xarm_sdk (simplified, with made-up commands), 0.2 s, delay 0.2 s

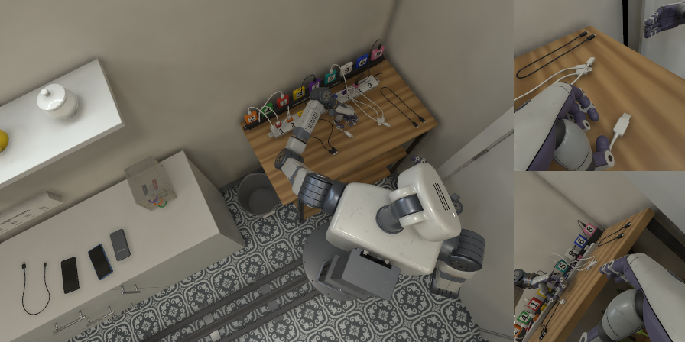R 416 -86 842, -3 100 2, 100 3 1, 96, tips 15 -12 123, 21 106 124, 4 106 125, -13 107 122, -28 104 102. L 508 237 838, -35 -26 -90, -60 80 0, 12, tips 17 -28 107, 17 -66 108, 6 -44 74, -10 -40 66, -22 -39 60. Base. Camera -201 157 2256, 23 25 -94, 42 -90 -13
right.set_servo_cartesian([416.4, -86.0, 841.6, 34.2, -88.5, -122.2])
right.set_gripper_position(850)
right.move_thumb(15.0, -12.0, 123.1)
right.move_index(21.1, 105.7, 124.2)
right.move_middle(4.0, 106.3, 125.3)
right.move_ring(-12.5, 106.7, 121.6)
right.move_little(-28.1, 104.4, 102.2)
left.set_servo_cartesian([507.9, 236.5, 837.9, 179.9, -25.8, -143.1])
left.set_gripper_position(108)
left.move_thumb(17.4, -27.8, 106.7)
left.move_index(17.2, -66.4, 108.1)
left.move_middle(6.3, -43.5, 73.9)
left.move_ring(-9.6, -40.4, 65.6)
left.move_little(-21.7, -39.2, 59.6)
base.move(0.0, 0.0, 0.0)

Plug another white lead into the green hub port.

right.set_servo_cartesian([416.5, -86.0, 841.5, 33.8, -88.5, -121.8])
left.set_servo_cartesian([501.2, 231.7, 833.9, 179.8, -25.8, -131.0])
left.set_gripper_position(111)
left.move_thumb(17.5, -27.6, 106.7)
left.move_index(17.0, -66.1, 108.1)
left.move_middle(6.3, -43.8, 73.9)
left.move_ring(-9.7, -40.5, 64.9)
left.move_little(-21.5, -39.4, 59.7)
base.move(0.1, -0.1, 0.0)
